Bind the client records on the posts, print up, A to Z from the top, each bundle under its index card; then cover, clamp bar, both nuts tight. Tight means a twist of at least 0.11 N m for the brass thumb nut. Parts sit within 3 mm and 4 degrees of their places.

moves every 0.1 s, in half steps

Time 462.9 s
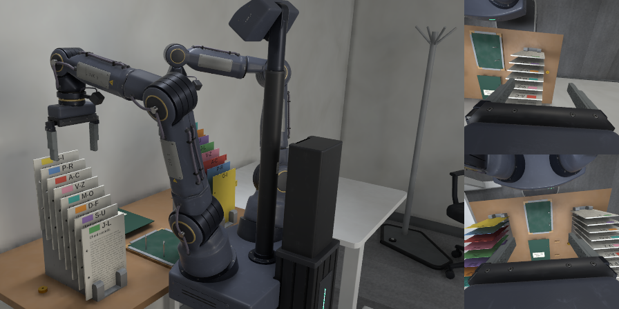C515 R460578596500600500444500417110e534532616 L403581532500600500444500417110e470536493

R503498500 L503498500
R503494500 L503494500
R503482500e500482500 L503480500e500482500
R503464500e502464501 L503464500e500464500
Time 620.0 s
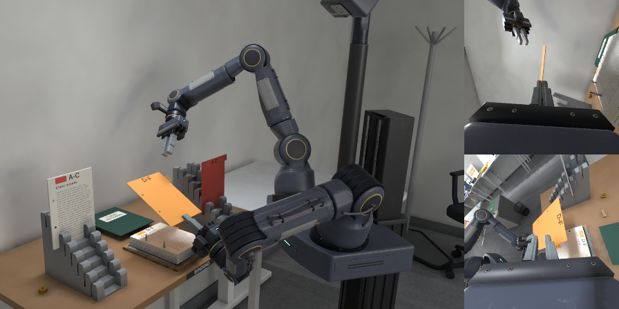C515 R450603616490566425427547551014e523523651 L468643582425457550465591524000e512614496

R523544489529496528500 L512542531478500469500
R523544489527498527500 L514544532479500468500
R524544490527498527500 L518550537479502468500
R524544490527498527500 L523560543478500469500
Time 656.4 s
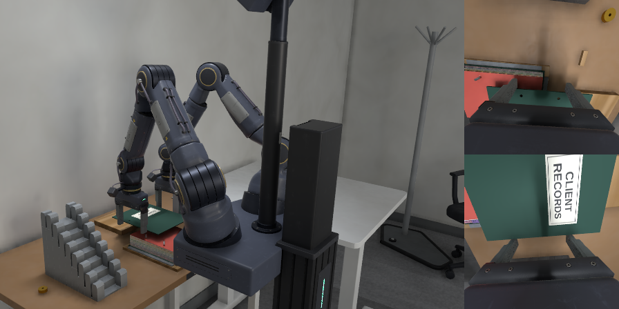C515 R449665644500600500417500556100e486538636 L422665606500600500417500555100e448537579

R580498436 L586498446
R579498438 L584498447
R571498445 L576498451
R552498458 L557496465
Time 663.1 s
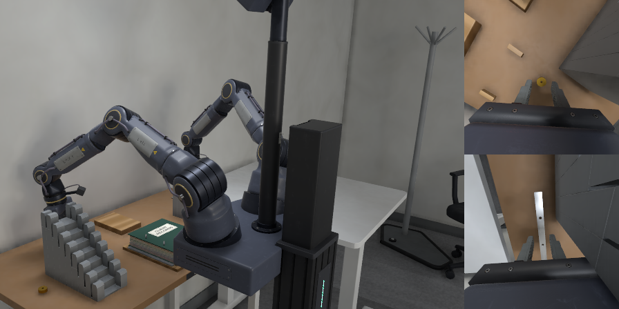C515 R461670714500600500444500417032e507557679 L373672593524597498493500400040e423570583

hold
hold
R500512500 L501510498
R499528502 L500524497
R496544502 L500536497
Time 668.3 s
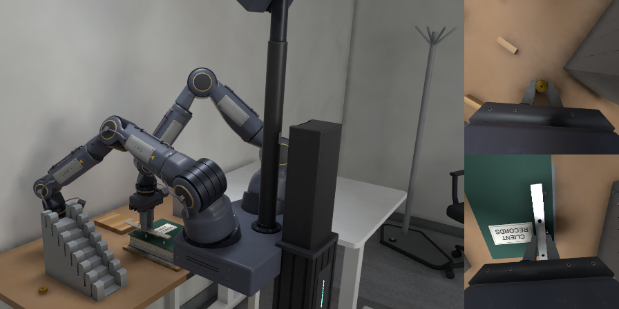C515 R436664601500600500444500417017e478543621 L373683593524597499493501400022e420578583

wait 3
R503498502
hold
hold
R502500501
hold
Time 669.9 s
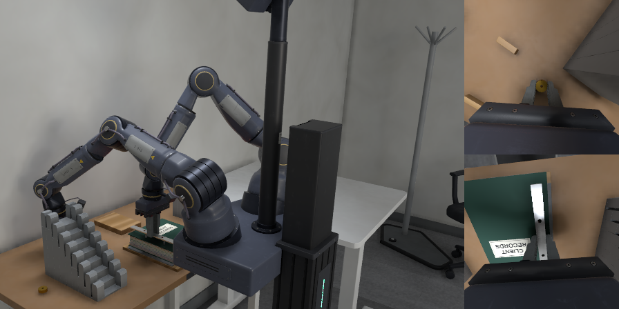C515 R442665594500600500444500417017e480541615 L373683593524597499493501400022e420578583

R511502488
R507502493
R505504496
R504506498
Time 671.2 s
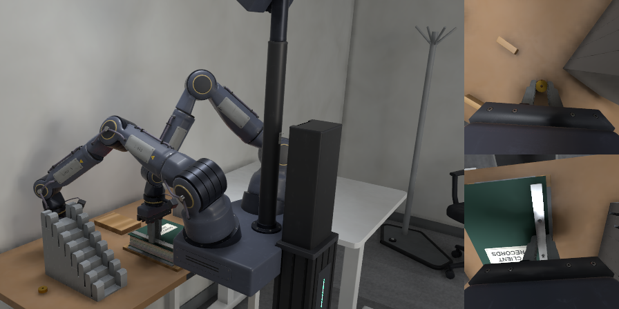C515 R443669592500600500444500417017e478543612 L373683593524597499493501400022e420578583

hold
R502500501
hold
hold
R503496500 L503498500
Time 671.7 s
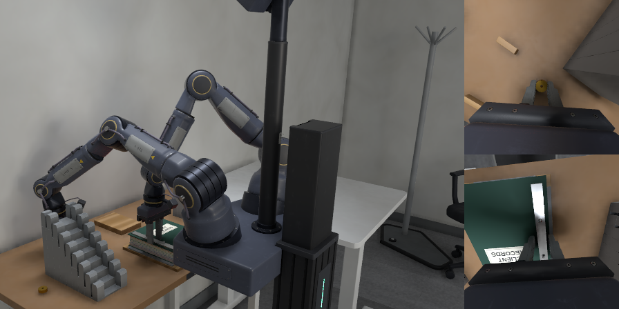C515 R443670592500600500444500417028e478543612 L373683593524597499493501400022e420578583

R503484500 L503484500
R504466501 L505466503
R513448512 L516452526e523474516
R526440529500500500512 L528444550
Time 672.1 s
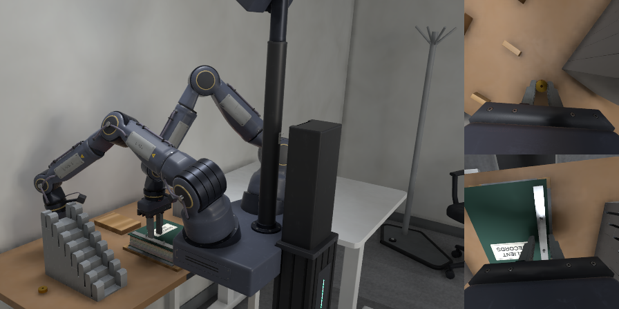C515 R444663593500600500444500417028e482539614 L374677595524597499493501400022e423573584

R544448551 L546450563497498500500
R560458567 L564456562498492499500
R567464575 L583464539500482500500
R567466578 L595468509500472500500
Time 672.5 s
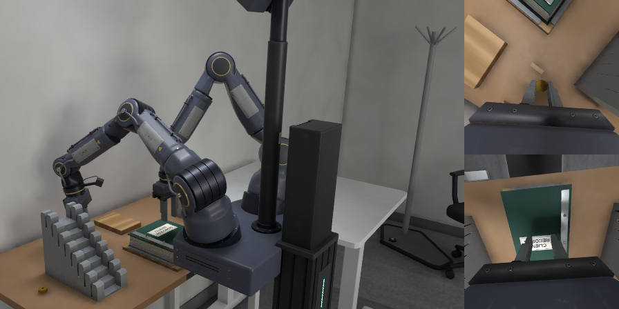C515 R454654604500600500444500417037e494529624 L384669606524597499497500400022e433564590

R569464579 L603472487500468500500e565428505
R567466575 L599474478500468500500e563434498
R567466575 L599476475500466500500e560438491
R565466574 L599476475500466500500e560442489
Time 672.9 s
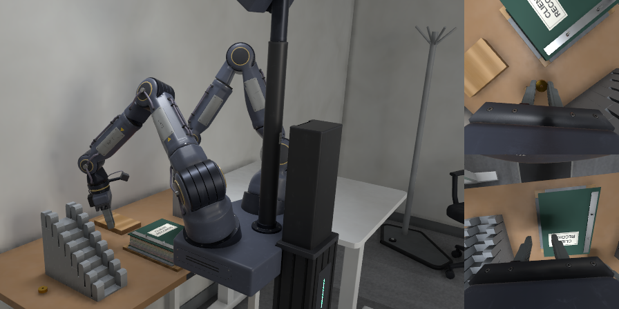C515 R468647621500600500444500417040e511522636 L406663604523597505521500402022e447548589

R566464576 L600476473501466498500e560444484
R566466576 L599480472500468497500e557450479
R567466575 L597488464498470499500e550454474
R563466570 L595494457500470500500e541458470
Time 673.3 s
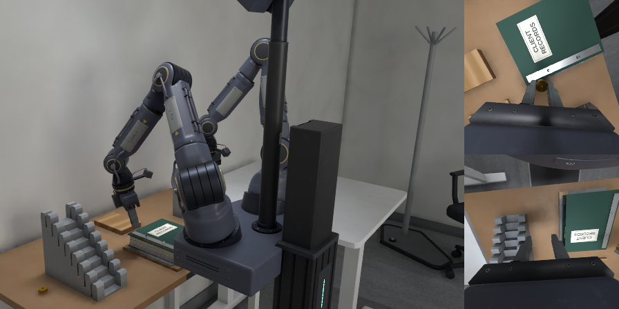C515 R484639640500600500444500417040e533518642 L429659597521597511547500412022e460536584

R551472559 L592502447500472500500
R534482539 L582510443500476500500
R518490520 L564510452498480499500
L544508465498486499500
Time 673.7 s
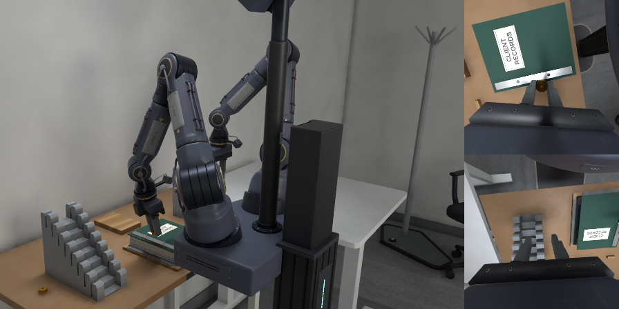C515 R492634650500600500444500417040e544518642 L447660586518597515563500423022e463530577

R500498500502500501500 L523504482
hold
hold
hold
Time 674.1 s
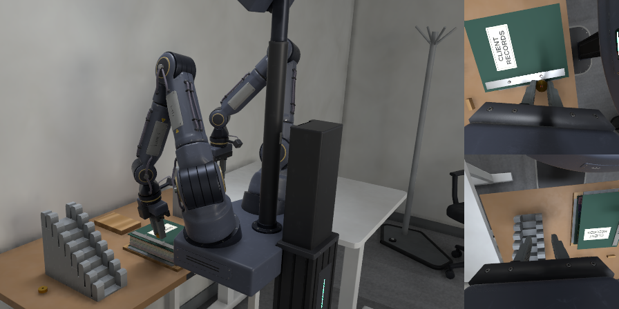C515 R492634650500600500444500417040e544518642 L450661584518597515565500424022e462529576

hold
R500500497
R499500494 L501500498
hold
L501500498
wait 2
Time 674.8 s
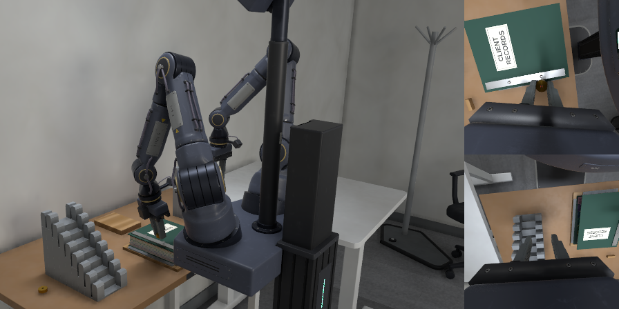C515 R492634649500600500444500417040e544518642 L450661584518597515565500424022e462529576

L503502502
L508506506
L511510508
L513512509
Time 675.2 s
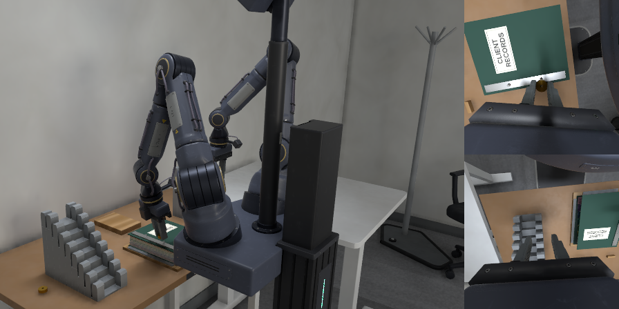C515 R492634649500600500444500417040e544518642 L451662585518597515565500424022e462530577

L510510507503498500500e497508510
L507506505e500506507
L504502501500500500500e499502502
L503500500e499500502
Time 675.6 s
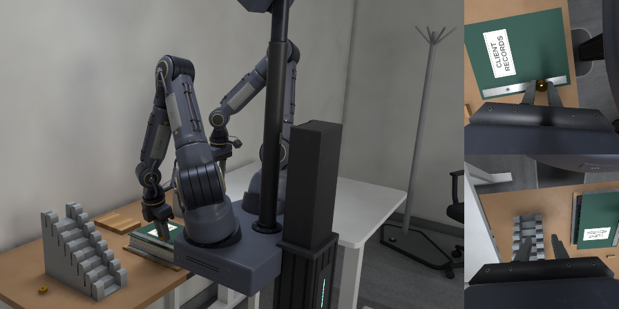C515 R492634649500600500444500417040e544518642 L452664587518597516566500425022e461531579

hold
hold
hold
L501502498
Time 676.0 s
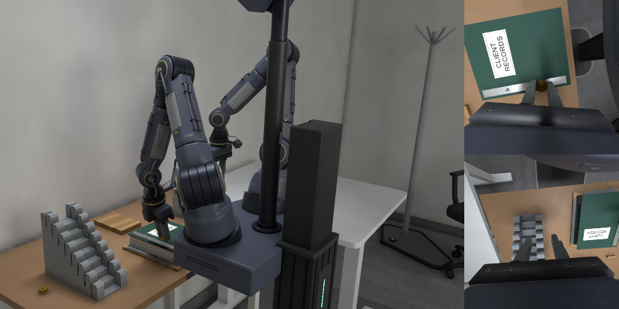C515 R492634649500600500444500417040e544518642 L452664587518597516566500424022e461531579

L501506498
L501508498
L501508498
L501510498
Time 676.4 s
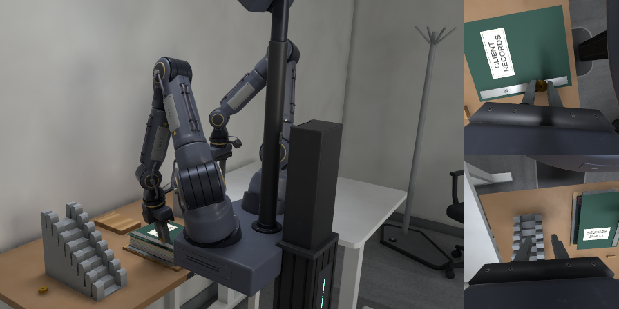C515 R492634649500600500444500417040e544518642 L452666587518597515566500424022e460533580

L501508498
L501504498
L501498498
hold
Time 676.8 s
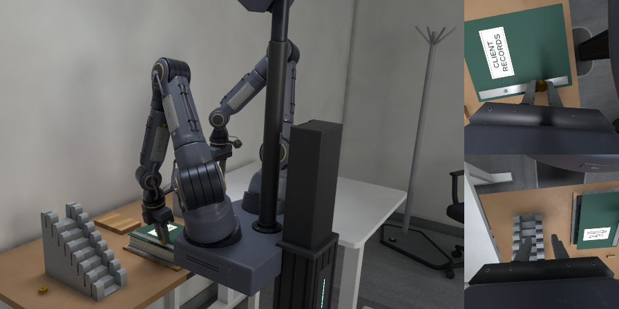C515 R492634649500600500444500417040e544518642 L452667587518597515565500424022e458533580

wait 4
L501500498500500500515
L501500498500500500510
hold
hold
hold
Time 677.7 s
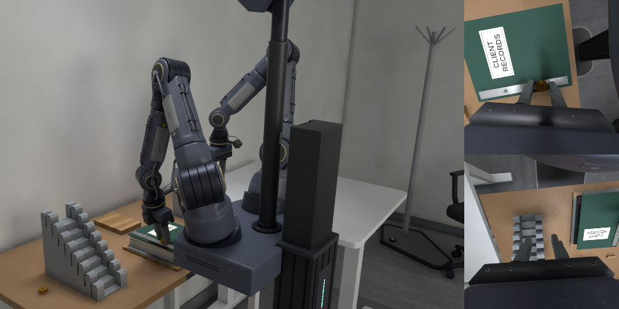C515 R492634649500600500444500417040e544518642 L452667587518597515566500424032e458533580

hold
L501498498498500503500
L501500498493500510500
L501502498487500515500
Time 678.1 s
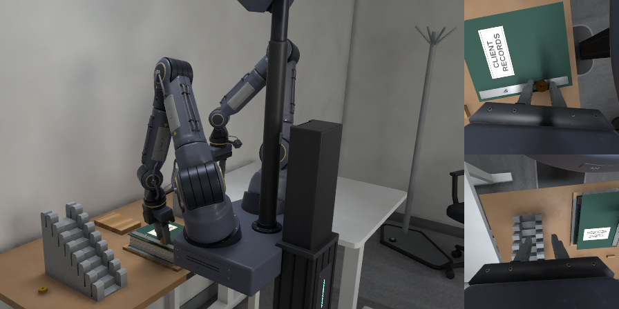C515 R492634649500600500444500417040e544518642 L452667587515598513565500424032e461533581

L500504497483500520500
L500502497483500520500
L500500497487500515500
L500500497492500511500
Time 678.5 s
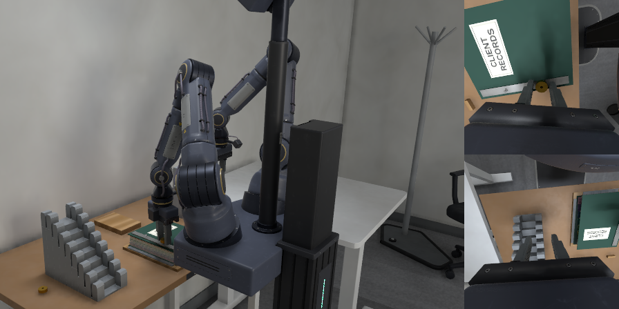C515 R492634649500600500444500417040e544518642 L452667587502600502566500424032e477535588

hold
L500500497
hold
hold
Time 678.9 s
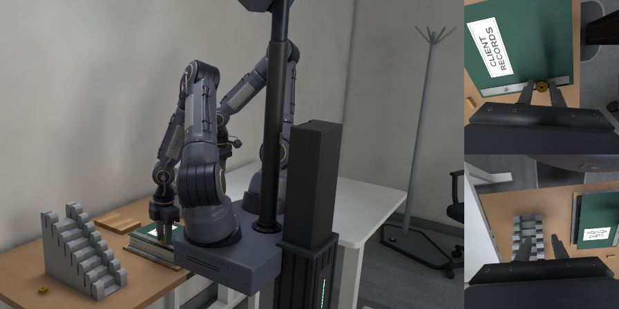C515 R492634649500600500444500417040e544518642 L452667587500600500566500425032e479535589

hold
hold
L502498497
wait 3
L501500498500500500468
hold
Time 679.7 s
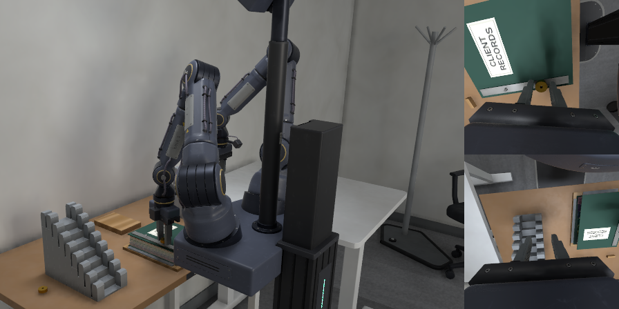C515 R492634649500600500444500417040e544518642 L452667587500600500566500424032e479535589

hold
hold
hold
hold
